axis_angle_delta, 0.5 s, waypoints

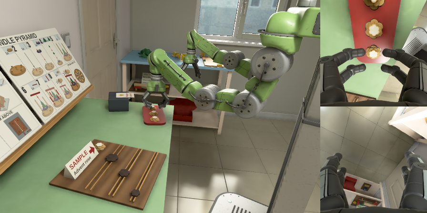R 594 -330 129, 0 0 -100, 60 80 0, 126, tips 18 -74 147, 18 74 147, -18 74 147, -18 -74 147. L 575 122 73, 0 1 -100, -81 -59 0, 31, tips 19 23 131, 18 -23 130, -18 -24 130, -18 24 130. Base. Camera 25 1065 566, 44 -80 -41, -86 -50 5

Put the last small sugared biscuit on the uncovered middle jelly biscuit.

right position: 0.0 0.0 0.0; index: 0.0 0.0 0.0; middle: 0.0 0.0 0.0; ring: 0.0 0.0 0.0
left position: -1.2 0.1 3.3; rotation: -0.06 -0.22 -0.97 0.5; gripper: 5.2; thumb: 0.0 1.2 0.4; index: 0.0 -1.3 0.6; middle: 0.0 -1.3 0.6; ring: 0.0 1.3 0.6
base: 0.0 0.1 0.0
